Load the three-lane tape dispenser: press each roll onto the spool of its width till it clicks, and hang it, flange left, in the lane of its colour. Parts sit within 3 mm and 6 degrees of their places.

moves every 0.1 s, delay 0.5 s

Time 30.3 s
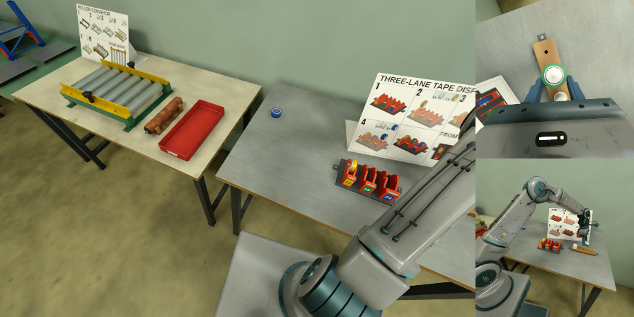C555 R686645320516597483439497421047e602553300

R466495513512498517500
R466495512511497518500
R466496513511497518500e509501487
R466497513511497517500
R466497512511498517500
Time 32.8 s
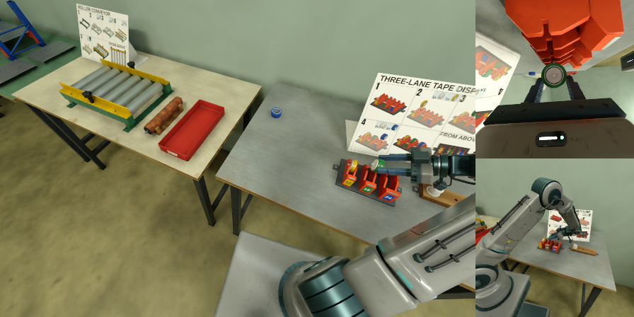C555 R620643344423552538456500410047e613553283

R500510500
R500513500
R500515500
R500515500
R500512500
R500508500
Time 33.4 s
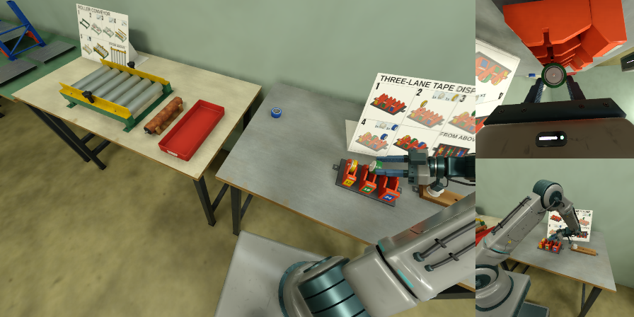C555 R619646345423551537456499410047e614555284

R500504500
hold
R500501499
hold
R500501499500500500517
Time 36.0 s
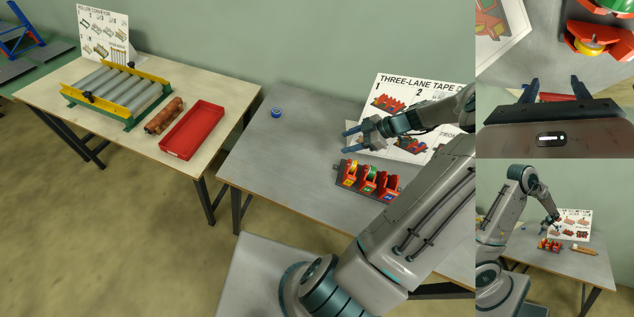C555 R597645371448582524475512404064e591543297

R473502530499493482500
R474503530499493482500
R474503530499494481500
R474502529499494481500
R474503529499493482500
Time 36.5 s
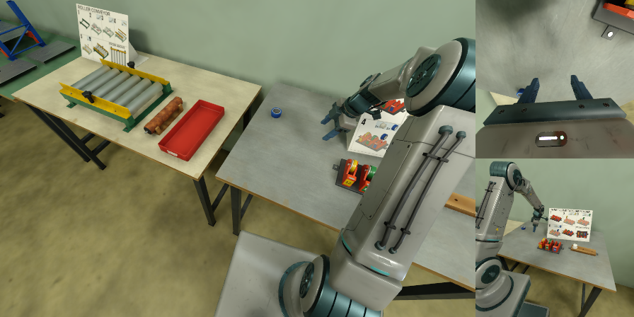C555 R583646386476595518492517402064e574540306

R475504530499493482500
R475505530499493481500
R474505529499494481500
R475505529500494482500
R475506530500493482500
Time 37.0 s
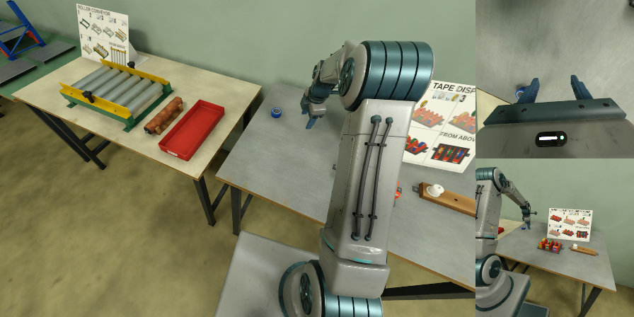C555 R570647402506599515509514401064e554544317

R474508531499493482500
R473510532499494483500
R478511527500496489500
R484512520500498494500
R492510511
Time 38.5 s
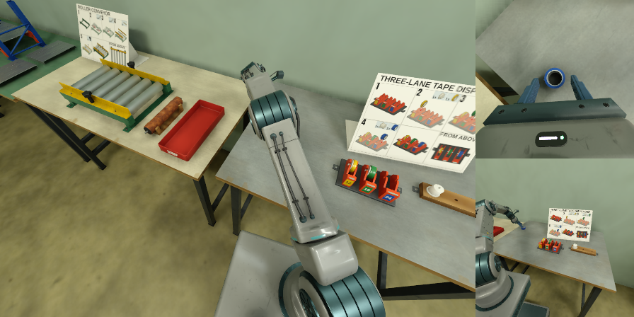C555 R545656432553583518533500405064e520581337

R503520501
R501518501
R500512500
R500508500
hold
hold
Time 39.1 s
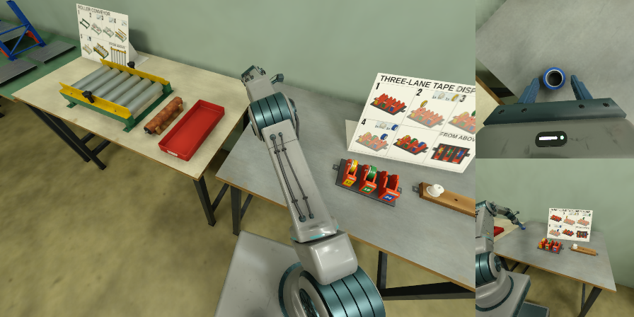C555 R546661432553583518533500405064e520583338

hold
R500500500500500500460
R500500500500500500460
R500500499500500500460
R500500499500500500490
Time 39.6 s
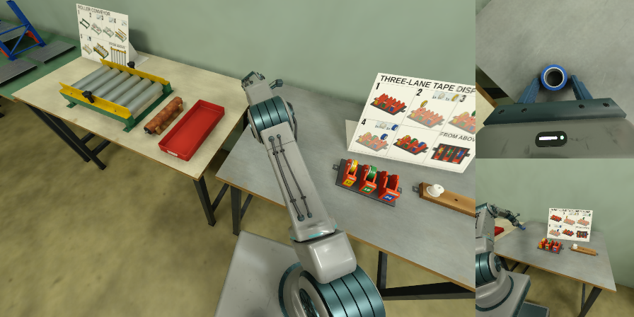C555 R546666432553583518533500406064e520587339

R500496500500500500490
R501489500500500500490
R504478495
R509469487500501500500
R516466477500502500500e505456483
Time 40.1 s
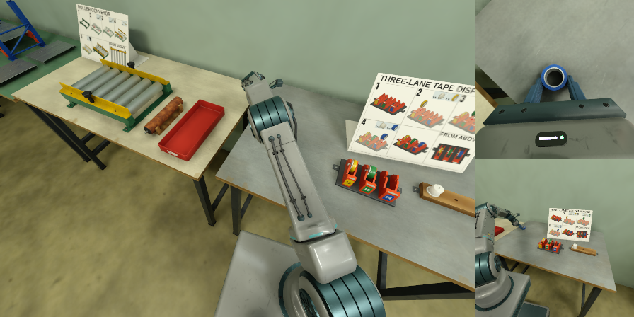C555 R546666432553583518533500406048e520586339

R524471467500504500500
R531478460500505500500
R535483458500506500500
R536487458499506500500
R538490458499506500500
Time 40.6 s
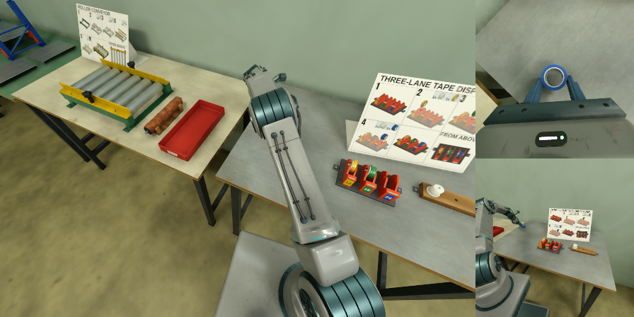C555 R548656429553583518532500405048e520579336

R539493458499506500500
R540494459500506500500
R541495460500506500500
R541496461500506500500
R542497461500506500500
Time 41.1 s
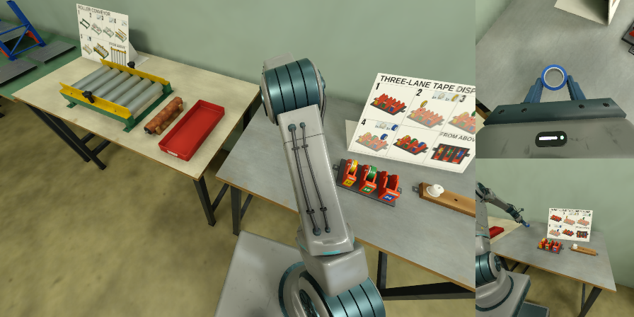C555 R565646408554583513524500403048e524557324

R543498462500506500500
R543498463499506500500
R544498463499506500500
R544498464500505500500
R545499464500505500500
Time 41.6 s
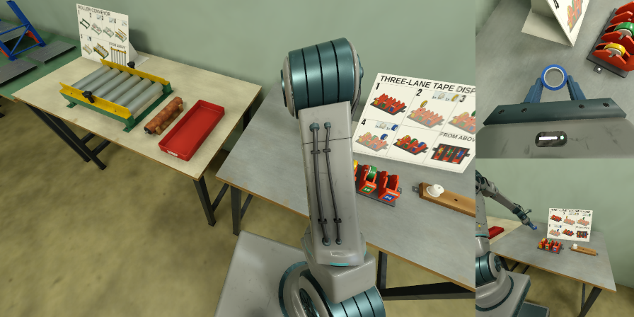C555 R586643387555583508513500401048e530544315

R545500465500506500500
R546500466500506499500
R546499466500506499500
R546500466500506500500e526497496
R547501468500505500500e529499496
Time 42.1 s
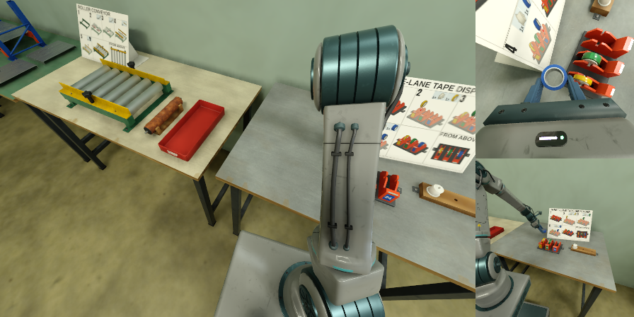C555 R609643368556583502504500400048e538538309

R548501468500505500500
R548501469500506500500
R549502470500506500500
R550504472500505499500
R550505473500504499500
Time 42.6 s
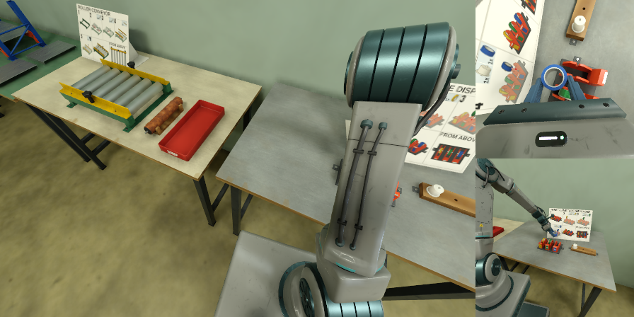C555 R632643350556583496493500400048e549536307

R544507477500503500500
R535509483
R522510490
R510509496
R502507499
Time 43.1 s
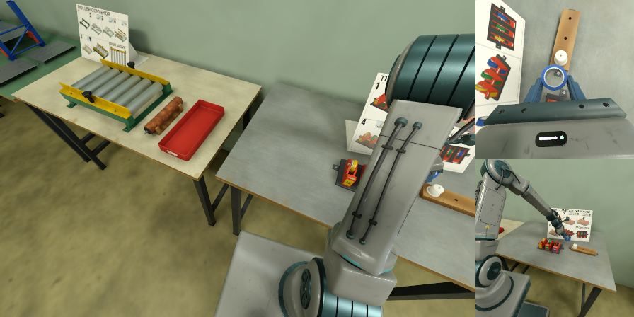C555 R658644334555583491483500401048e565538307

R499505500
hold
R500501500
hold
hold
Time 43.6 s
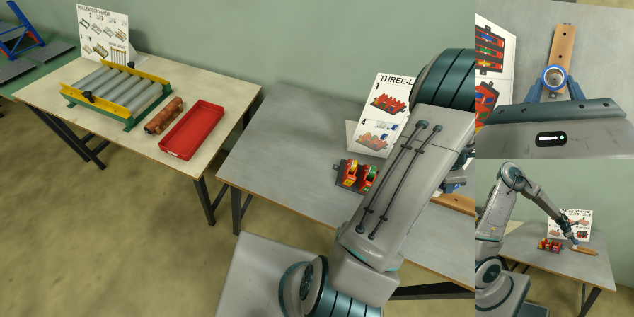C555 R671649328555583490482500402048e577542307

hold
R500505500
R500509500
R500511500
R500509500
R500510500
R500512500
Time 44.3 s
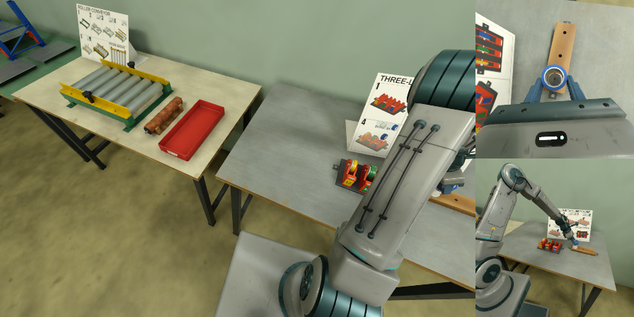C555 R671650328555583490482500402048e577543308

R500515500
R500516500
R500515500
R500513500
R499513500500500501500
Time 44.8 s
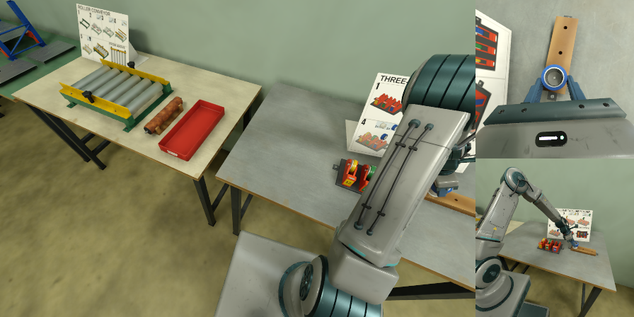C555 R671655328555583490482500402048e578546311

hold
hold
hold
hold
R499507500
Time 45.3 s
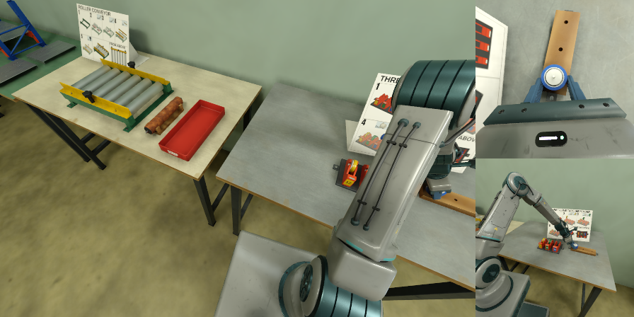C555 R672660328556582490482500402048e579550316

R499501500
R499493500
R499486500501501502500
R497480500503501507500
R494479501504502513500
R493480502506502517500
R490484504506502519500
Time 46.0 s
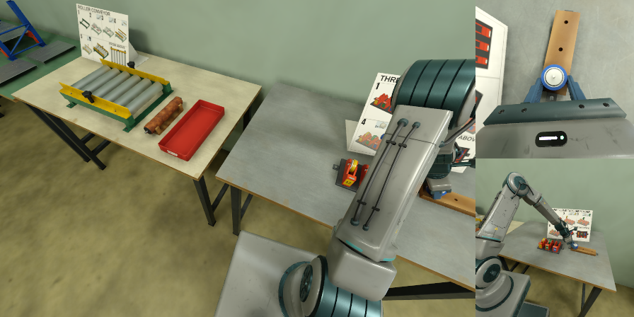C555 R671660328556582490482500402048e578550315

R488487504506502519500
R487488504506502519500
R486489504507503519500
R485491504507503519500e518501480
R485493504506502519500e518504483
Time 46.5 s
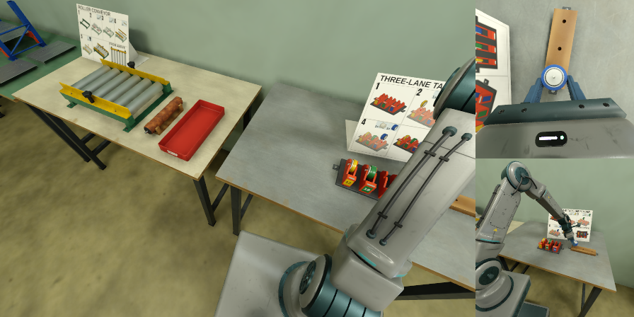C555 R669651328542591493479502402048e585541301

R485494504506502519500
R485494504506503519500
R485494504506503518500
R485496504506503518500
R484496504507502519500
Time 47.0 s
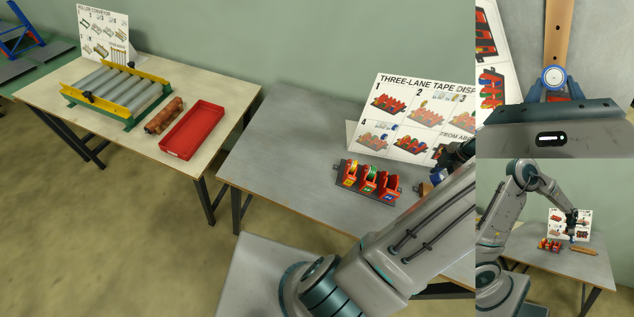C555 R662645330510600502473505404048e594539288

R484497504507502519500
R485497504506503519500
R485498504506503519500
R486498504506502518500
R485499503506502518500
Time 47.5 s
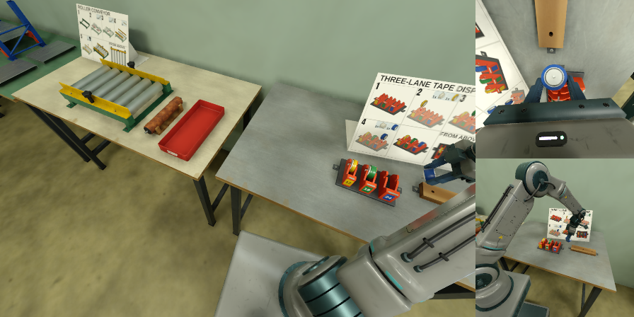C555 R654642332478597513466505406048e603543283

R485499504506503518500
R484500504506503519500
R484501504506503518500
R483504504505502514500
R483506504503501508500
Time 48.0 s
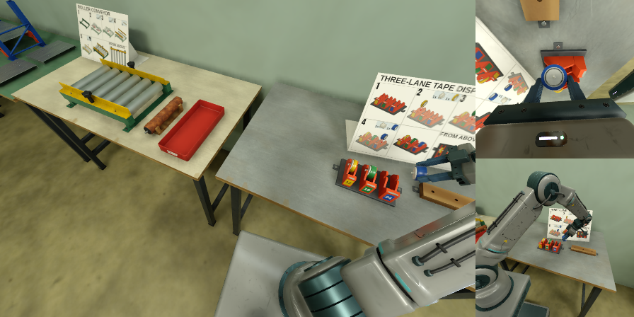C555 R646641335448582525461503408048e611549279

R488508503501500504500
R495508502
R499506500
R500503500
hold
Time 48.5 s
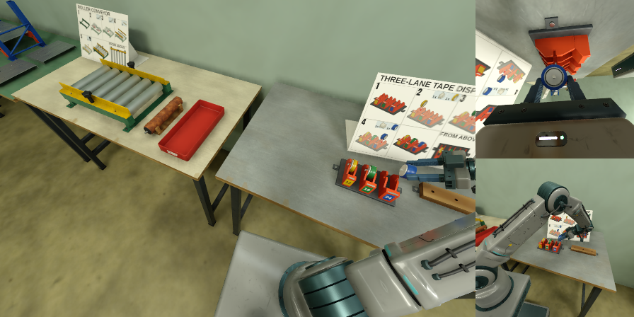C555 R638641337428560535456500410048e619556277

R500501500
hold
hold
hold
R500503500
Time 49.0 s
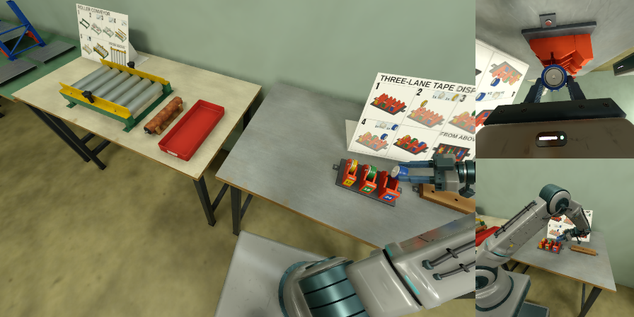C555 R635645337426557536456499410048e620558277

R499506501
R499508501
R499508500
R500510499
R500512500
R500514500
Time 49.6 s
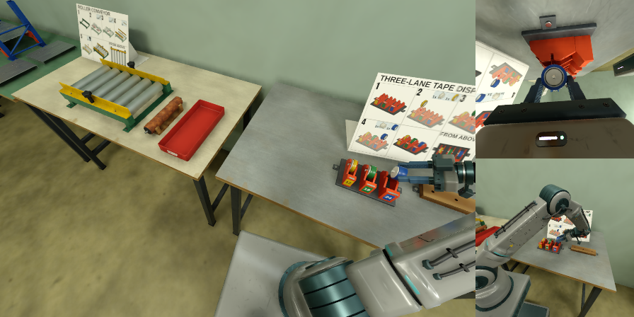C555 R635646337426557536456499410048e620558277

R500514500
R500512500500501500500
R500508500
hold
hold
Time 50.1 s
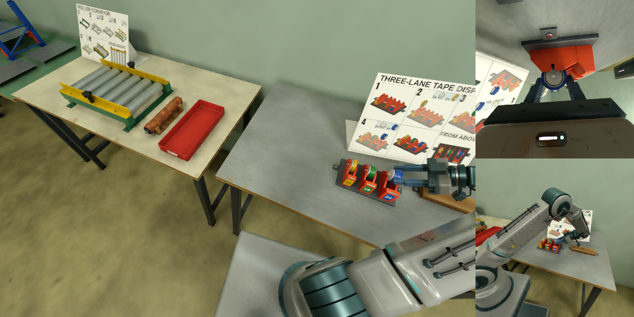C555 R634651338426557536456499410048e621561278

hold
R500500500500500500516
hold
hold
R500500500
R500496500
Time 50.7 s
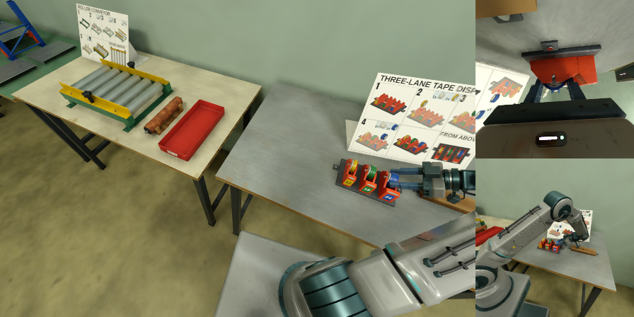C555 R634655338426557536455499411048e623564279

R500489500
R500479498
R500469497
R501462491e489479487
R502461482
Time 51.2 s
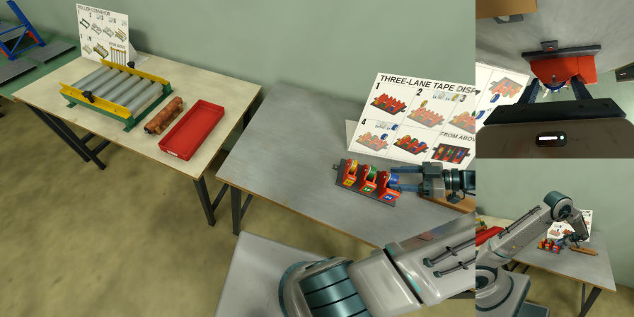C555 R634655338426557536455499411064e623564279

R504462473
R504464470
R504466471
R503471474
R502479481
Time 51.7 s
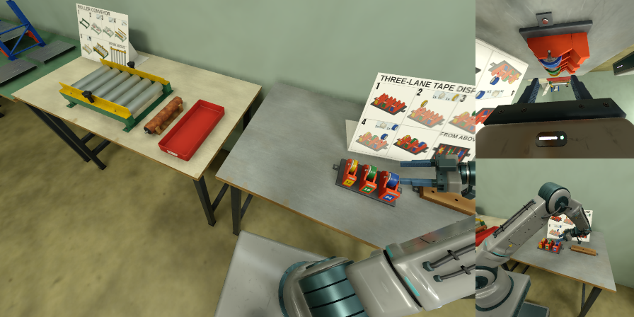C555 R635641335426557536455499411064e619557276

hold
R500498498
hold
hold
hold
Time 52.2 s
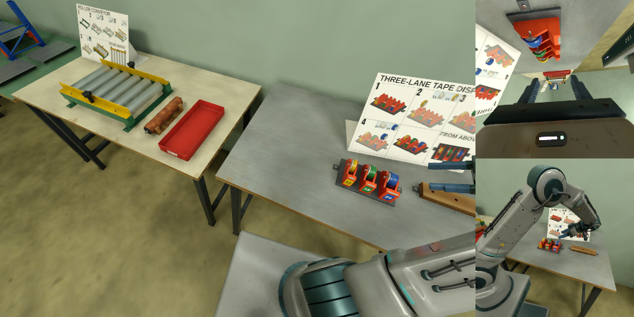C555 R637624321426557537455499411064e612546267

hold
hold
hold
hold
hold
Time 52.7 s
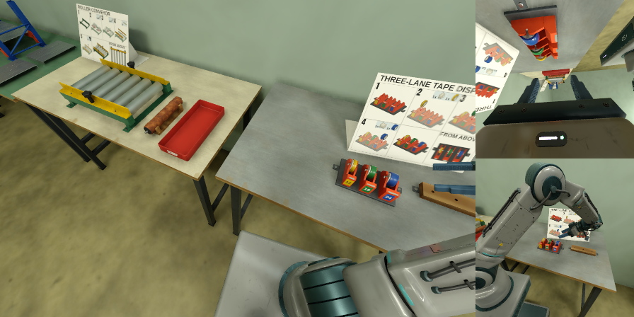C555 R637623320426557536455499411064e611545266

hold
hold
hold
hold
